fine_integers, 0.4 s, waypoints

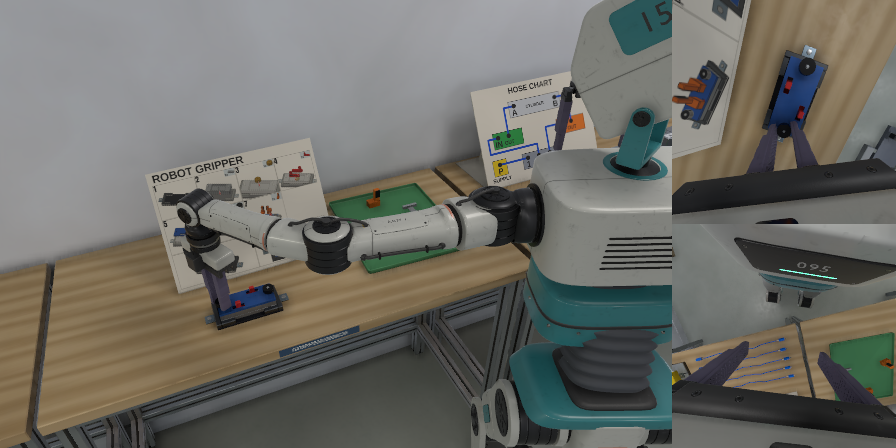R 290 -22 320, 0 0 -100, 0 100 0, 128. L 107 811 50, 0 0 -100, -65 -76 0, 25. Base. Camera -736 478 868, 81 5 -59, 3 -100 -5
29023,-2172,32046,3,31413,8,12800,10651,81063,4962,29451,-10888,49,2503,0,0,0

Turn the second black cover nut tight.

29031,-2190,32045,4,31417,7,12800,10655,81119,4962,21386,-23045,13,1598,-2,4,4
